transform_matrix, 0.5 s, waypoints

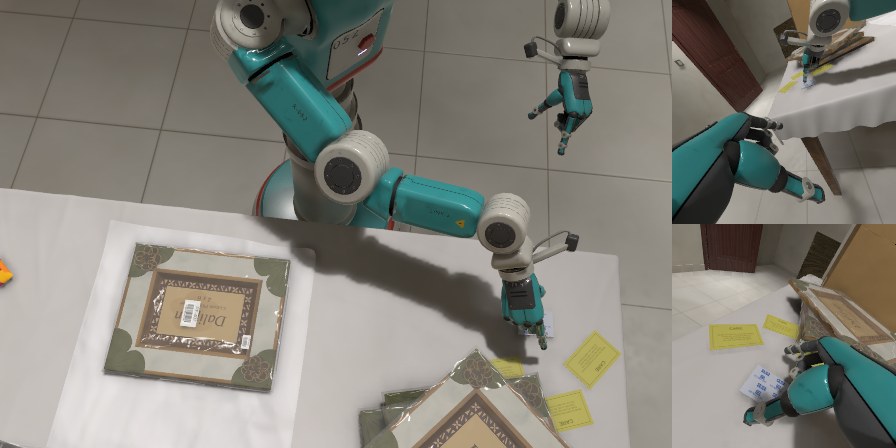R 552 -42 34, 36 35 -87, 72 -70 2, 45, tips 10 -6 82, 10 68 82, 4 29 49, -7 26 44, -14 26 40. L 360 152 66, 3 -50 -87, -95 26 -17, 46, tips 10 7 81, 10 -69 82, 4 -29 50, -7 -26 44, -14 -25 40. Camera 548 -388 849, -31 24 -92, 62 79 0
right matrix: 0.597 0.718 0.357 0.552 0.628 -0.695 0.349 -0.042 0.499 0.015 -0.866 0.034; gripper: 0.045; thumb: 0.010 -0.006 0.082; index: 0.010 0.068 0.082; middle: 0.004 0.029 0.049; ring: -0.007 0.026 0.044; little: -0.014 0.026 0.040
left matrix: -0.308 -0.951 0.026 0.360 -0.830 0.255 -0.496 0.152 0.465 -0.174 -0.868 0.066; gripper: 0.046; thumb: 0.010 0.007 0.081; index: 0.010 -0.069 0.082; middle: 0.004 -0.029 0.050; ring: -0.007 -0.026 0.044; little: -0.014 -0.025 0.040

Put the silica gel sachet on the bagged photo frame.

right matrix: 0.600 0.715 0.358 0.553 0.627 -0.699 0.344 -0.041 0.496 0.018 -0.868 0.012; gripper: 0.031; thumb: 0.010 0.003 0.082; index: 0.010 0.059 0.083; middle: 0.005 0.029 0.049; ring: -0.006 0.026 0.044
left matrix: -0.308 -0.951 0.026 0.359 -0.830 0.256 -0.496 0.151 0.465 -0.175 -0.868 0.066; thumb: 0.010 0.008 0.082; index: 0.010 -0.070 0.082; middle: 0.004 -0.028 0.050; little: -0.014 -0.026 0.040
